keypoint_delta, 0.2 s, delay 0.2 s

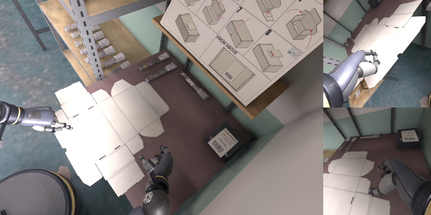R 44 654 152, -47 71 53, 84 15 53, 41, tips 15 8 125, 15 85 126, 6 44 74, -10 40 66, -22 39 60. L -347 705 247, 0 100 3, -95 0 -30, 0, tips 33 -79 94, 29 -110 121, 5 -40 64, -10 -38 59, -22 -38 55. Base. Camera 1528, 11 88 46, 99 -13 0

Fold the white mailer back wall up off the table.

R518512497508459548473465514t500512499i501488499m500500499r500500499l501500499 L497508473501500495501500493t500500500m500500500r500500500l500500500 B500500500
